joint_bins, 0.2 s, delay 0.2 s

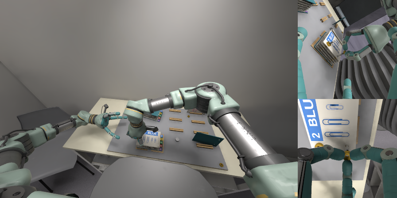R joints 89 -4 -105 100 -120 90 108, 367 110 88, -1 0 -100, -86 51 1, 11, tips 0 -14 132, 12 7 132, -12 7 132. L joints 39 60 -65 80 -38 86 -141, 427 231 131, 0 -100 0, 0 0 100, 142, tips 0 82 146, 70 -40 147, -71 -41 147. Torso joints 367. Base. Camera 109 15 629, 74 11 -67, 15 -99 0

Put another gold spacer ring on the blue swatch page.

126 128 127 127 127 127 128 0 128 128 128 128 128 128 128 128 128 128 128 128 128 128 128 128 255 128 128 128 128 128 128 128 128 128 128 128 128 128
